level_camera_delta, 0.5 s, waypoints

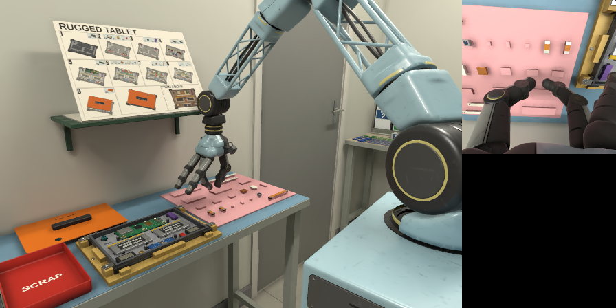R -61 373 1029, -2 100 2, -74 0 -67, 12, tips 0 -19 176, 30 125 157, 0 17 178, -30 125 157. Base. Camera 461, 0 25 97, 100 0 0

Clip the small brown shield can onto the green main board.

R608518607500501500501t500500500i500500500m500500500r500500501
